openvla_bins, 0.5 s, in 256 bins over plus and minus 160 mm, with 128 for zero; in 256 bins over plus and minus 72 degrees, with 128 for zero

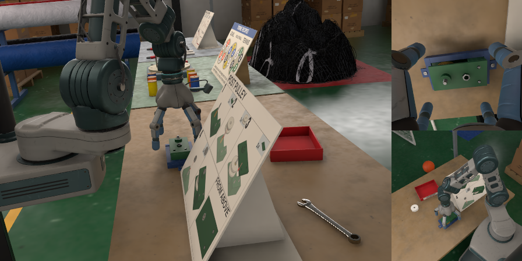R -51 15 1134, 8 94 34, -72 29 -63, 144, tips 0 -81 158, 83 0 158, 0 82 158, -83 0 158. Base. Camera 471, -8 -93 -35

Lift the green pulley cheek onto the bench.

129 130 125 130 147 135 168 128 144 129 114 128 129 128 113 128 143 128 128 128 128 128
